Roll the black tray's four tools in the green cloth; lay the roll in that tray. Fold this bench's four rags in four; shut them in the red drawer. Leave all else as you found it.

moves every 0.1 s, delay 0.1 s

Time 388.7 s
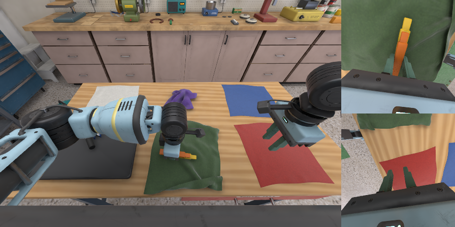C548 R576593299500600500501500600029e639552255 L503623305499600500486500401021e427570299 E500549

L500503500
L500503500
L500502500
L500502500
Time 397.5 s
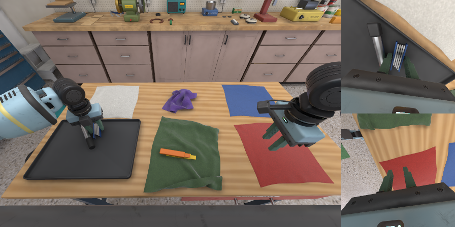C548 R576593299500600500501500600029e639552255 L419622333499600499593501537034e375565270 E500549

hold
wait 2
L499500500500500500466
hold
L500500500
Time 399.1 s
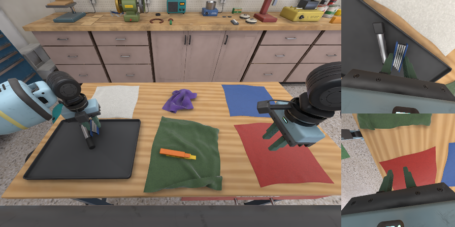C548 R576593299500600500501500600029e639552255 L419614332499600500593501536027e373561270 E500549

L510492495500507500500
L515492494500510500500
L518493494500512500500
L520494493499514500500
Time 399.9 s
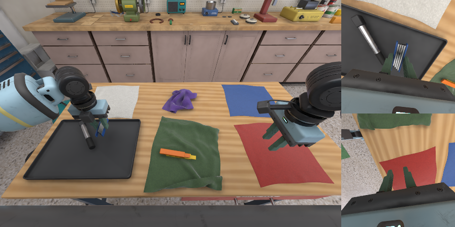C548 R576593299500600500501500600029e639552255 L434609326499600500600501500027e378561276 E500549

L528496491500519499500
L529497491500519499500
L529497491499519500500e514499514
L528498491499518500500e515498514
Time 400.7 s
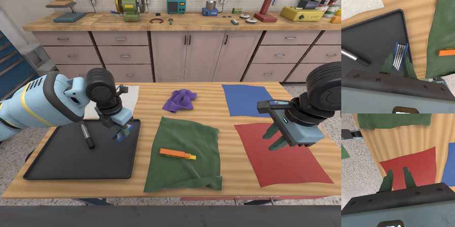C548 R576593299500600500501500600029e639552255 L459607319499600500585501447027e390562286 E500549

L525500492500516500500
L526500492500516500500
L527500492500516500500
L527500492500516500500
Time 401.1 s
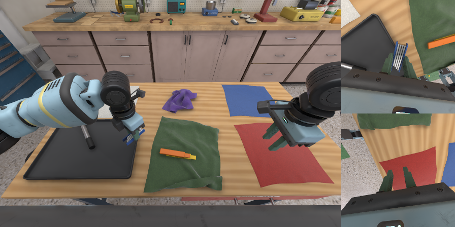C548 R576593299500600500501500600029e639552255 L469607316499600500572500430027e398563291 E500549

L527501492500516500500
L527501493500516499500
L528501493500516499500
L528501492500516500500
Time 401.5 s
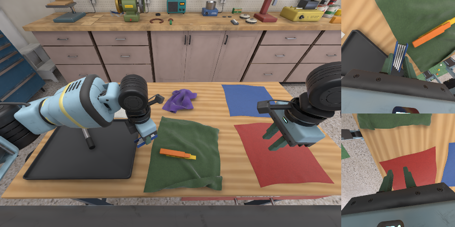C548 R576593299500600500501500600029e639552255 L481607312500600500553500415027e408564296 E500549

L529501491500516500500e526497510
L529501492500515500500
L529502492500515500500
L529502492500515499500
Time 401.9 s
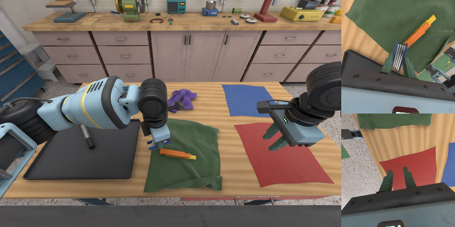C548 R576593299500600500501500600029e639552255 L495608308499600500529500404027e420563299 E500549

L528502493500514499500
L528502493500513500500
L529502493500513500500
L529503492500512500500
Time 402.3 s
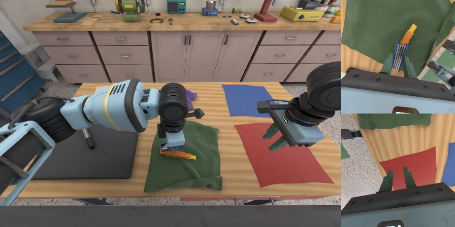C548 R576593299500600500501500600029e639552255 L506609306499600500511500401027e431564301 E500549

L529503493500511500500
L530504493500511500500
L531506493500510499500
L533509493500509499500
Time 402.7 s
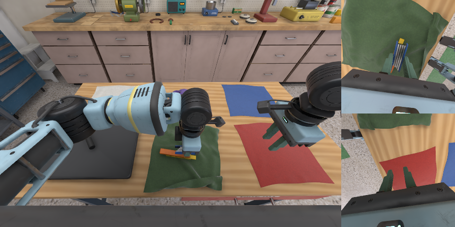C548 R576593299500600500501500600029e639552255 L520611302499600499492499400027e444564301 E500549

L533511493500509500500
L525512494500506500500
L515512497500504499500
L506511499
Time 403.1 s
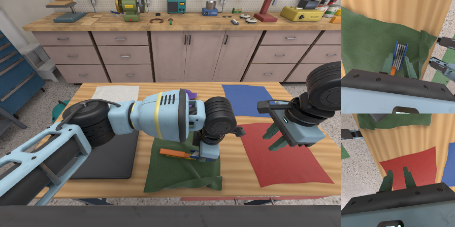C548 R576593299500600500501500600029e639552255 L530616300499600499484499401027e454566299 E500549

L501510500e502501499
L500508500
L500505500
hold
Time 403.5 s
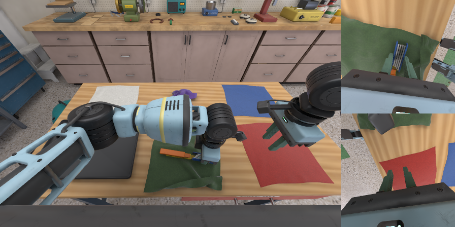C548 R576593299500600500501500600029e639552255 L531620300500600499482499402027e455567299 E500549

L500501500
L500500500
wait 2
L500501500
L500502500
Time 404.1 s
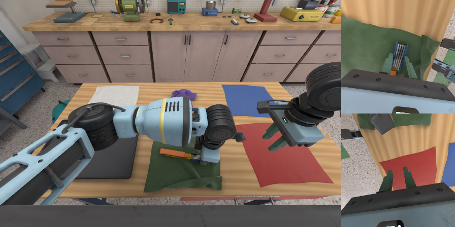C548 R576593299500600500501500600029e639552255 L531621300500600499482499402027e455568299 E500549

L500502500
L500502500
L500503500
L500503500
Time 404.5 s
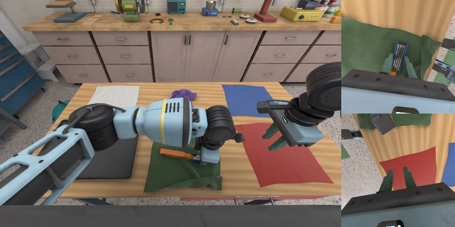C548 R576593299500600500501500600029e639552255 L531622300500600499482499402027e455568298 E500549

L500502500
L500500500
hold
hold
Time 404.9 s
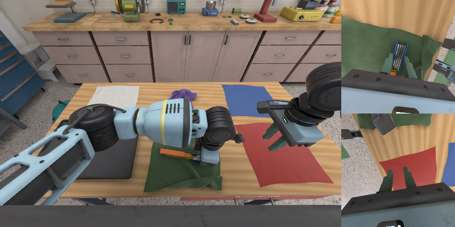C548 R576593299500600500501500600029e639552255 L531622300500600499482499402027e455568298 E500549

hold
hold
hold
L500499500
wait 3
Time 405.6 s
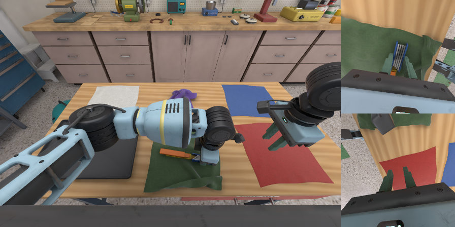C548 R576593299500600500501500600029e639552255 L531622300500600499482499402027e454568298 E500549

L500500500500500501512
hold
L500500500500500500500
L500500500
hold
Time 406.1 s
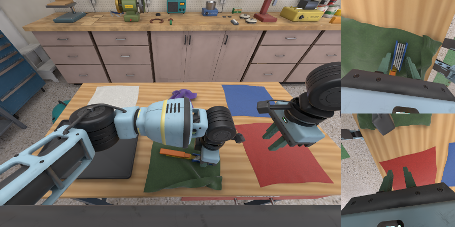C548 R576593299500600500501500600029e639552255 L531622300499600499482499402039e455568298 E500549

hold
L500493500
L500486500
L500481500
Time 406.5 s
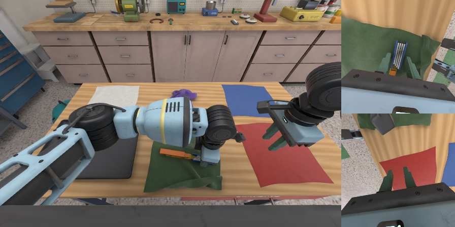C548 R576593299500600500501500600029e639552255 L531619300499600499482499402039e455567299 E500549

L500480500
L499483501500499500500
L497489501500498500500
L493492501500496500500
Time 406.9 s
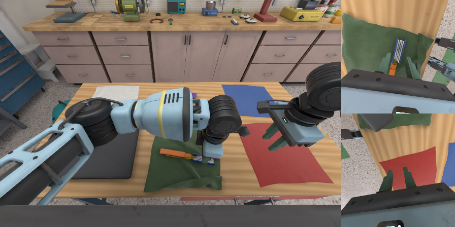C548 R576593299500600500501500600029e639552255 L531612300500600499484499401039e454564300 E500549

L489492502500493500500
L484493504500491500500
L481493504500489500500
L478493505500486501500
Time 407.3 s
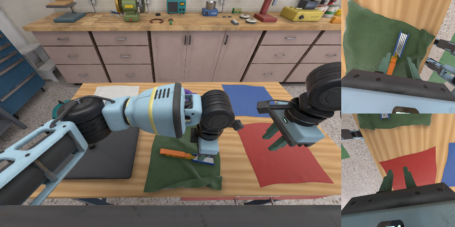C548 R576593299500600500501500600029e639552255 L525609301500600499497499400039e448563301 E500549

L475494505500485501500
L472495506500483500500
L471495506500482500500
L469495507500482501500e471498500
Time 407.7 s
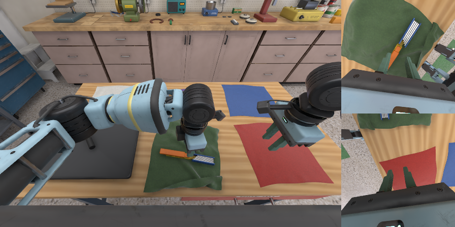C548 R576593299500600500501500600029e639552255 L511606304499600500525500403039e437564301 E500549

L469496507500481501500e469490500
L469497506500481500500e468485500
L468497506500481500500e468490498
L468498506499482500500e469497495
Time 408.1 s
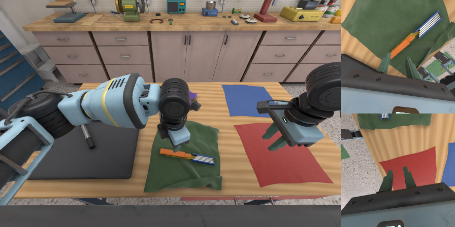C548 R576593299500600500501500600029e639552255 L499605307499600500548500412039e423560301 E500549

L470498507499482500500
L472499506500483501500
L472500505500484501500
L473500505500485500500
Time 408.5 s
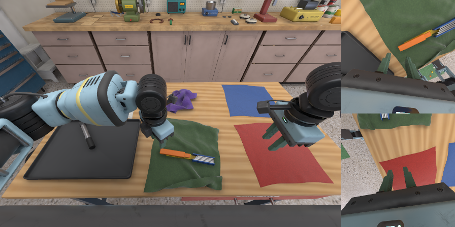C548 R576593299500600500501500600029e639552255 L487604309499600499569500427039e412560298 E500549

L474500505500485500500
L474500505500485500500
L474500504500485501500
L474500504500485501500
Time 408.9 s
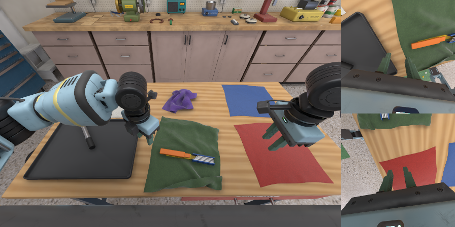C548 R576593299500600500501500600029e639552255 L475604311499600499583500445039e402560294 E500549

L473500505500485500500
L473501505500485500500
L472501504500484500500
L472500504500484500500
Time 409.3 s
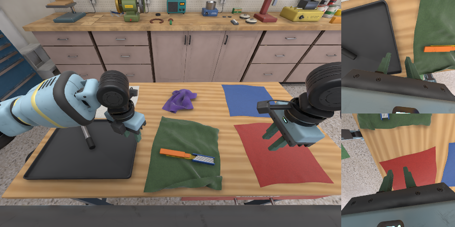C548 R576593299500600500501500600029e639552255 L463605313499600499594500466039e392560288 E500549

L473500505500485500500e480495486
L473501505500485501500
L473501505500485501500
L473501504500485500500
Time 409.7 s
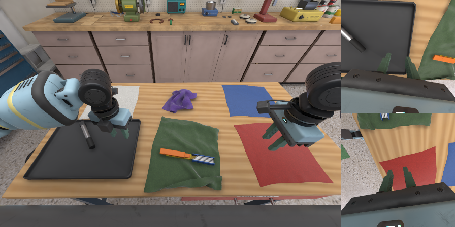C548 R576593299500600500501500600029e639552255 L450605316499600499600501491039e383559282 E500549

L473500504500485500500
L473500505500486500500
L474500506500486500500
L474501506500486500500
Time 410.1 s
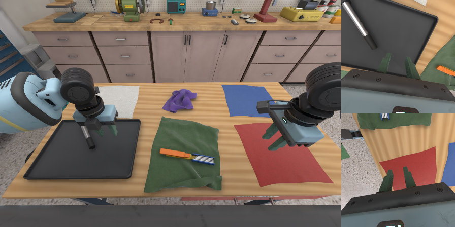C548 R576593299500600500501500600029e639552255 L440605317500600499600500510039e377558275 E500549

L474501505500486501500
L474501505500486501500
L476501506500487500500
L477501506500488500500
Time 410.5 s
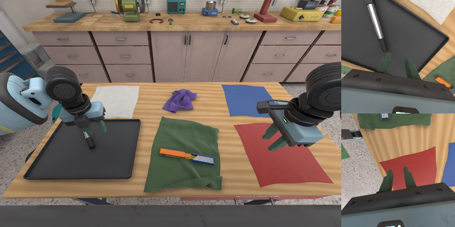C548 R576593299500600500501500600029e639552255 L429605320500600499595501530039e372558270 E500549

L477502506500488500500
L476504508500488500500e492496490
L476506509500488501500e494496492
L476508510500488501500
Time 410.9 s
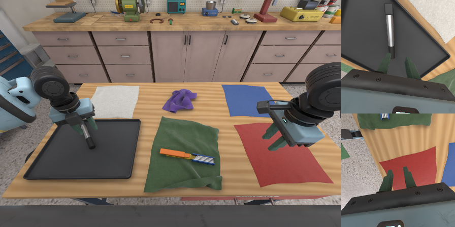C548 R576593299500600500501500600029e639552255 L419607323499600499588501547039e369556266 E500549

L477509510501489500500
L482509508501491500500
L487506506500493500500
L493503503
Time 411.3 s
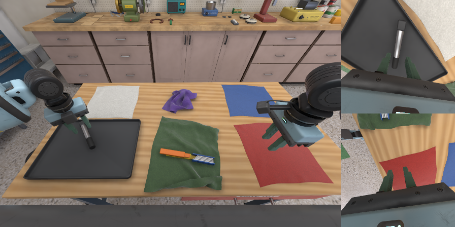C548 R576593299500600500501500600029e639552255 L411611327500600499581501559039e368557264 E500549

hold
L500500500
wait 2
L500503501500499500500
L499507502500498500500
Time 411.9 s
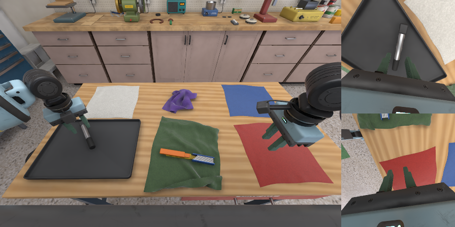C548 R576593299500600500501500600029e639552255 L410611327500600499581501559039e368557263 E500549

L498511502500498500500
L498513502500498500500
L499513501500498500500
L500512501
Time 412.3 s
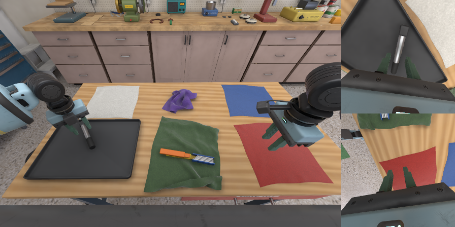C548 R576593299500600500501500600029e639552255 L410616328500600499579501562039e368559263 E500549

L500513500
L500513500
L500511500
L500508500
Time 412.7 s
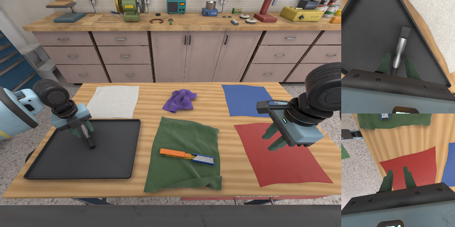C548 R576593299500600500501500600029e639552255 L410621328500600499578501562039e369561263 E500549

L500505500
hold
hold
hold
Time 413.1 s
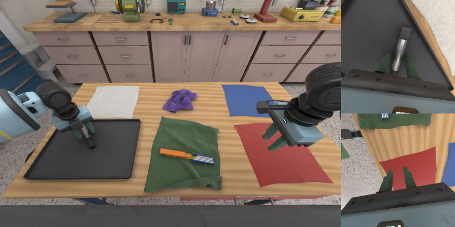C548 R576593299500600500501500600029e639552255 L410623328500600499578501562039e369561264 E500549

L500500500500500500461
hold
hold
hold
hold
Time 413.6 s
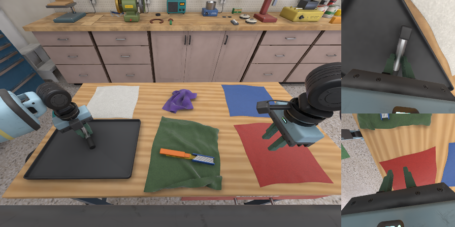C548 R576593299500600500501500600029e639552255 L410623328500600499578501562020e369561264 E500549

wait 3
L500494499
L501487498
L502482498
L503482497
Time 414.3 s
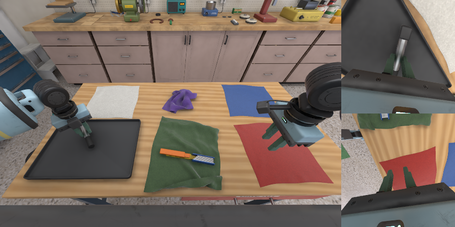C548 R576593299500600500501500600029e639552255 L410618327500600499578501562020e368560263 E500549

L503485497
L504489497500501500500
L507492497500503500500
L509493497500506500500
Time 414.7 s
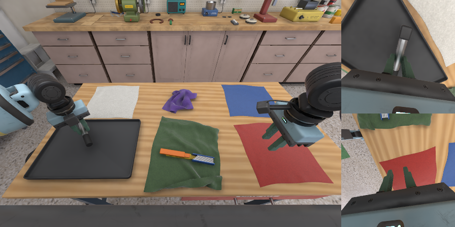C548 R576593299500600500501500600029e639552255 L413613326500600499580501560020e368559263 E500549

L512493497500508500500e502496505
L514494497500510500500e503496507
L516494498500512500500
L518494497500514500500
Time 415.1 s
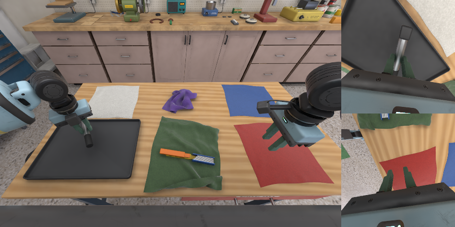C548 R576593299500600500501500600029e639552255 L418610324499600499588501548020e369557265 E500549

L519494497500515500500
L520495497500516500500
L522495497500517499500
L523496497499517499500
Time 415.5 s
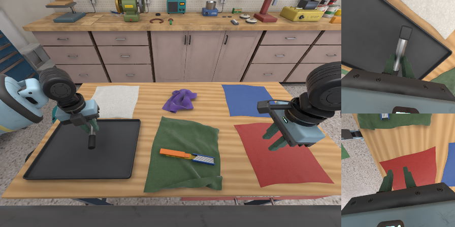C548 R576593299500600500501500600029e639552255 L428608323500600499597500523020e372558269 E500549

L524496496499518500500
L524496496500519500500
L524497497501519500500
L524498497500518500500
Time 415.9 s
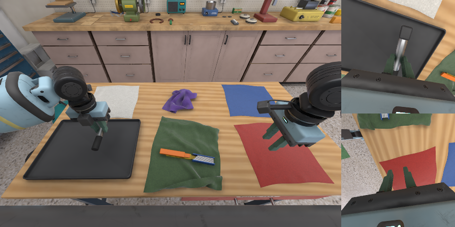C548 R576593299500600500501500600029e639552255 L437606322499600499600501499020e376558275 E500549

L524498497500518500500e512498513
L523498497500518499500
L523498496500518499500
L522499496500516500500
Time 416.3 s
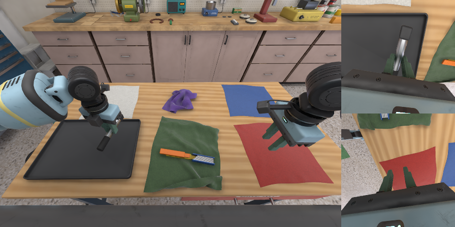C548 R576593299500600500501500600029e639552255 L447606320500600499596500472020e382559280 E500549

L521499497500515500500
L520500497500515500500
L520500496500515500500
L520499496500515499500
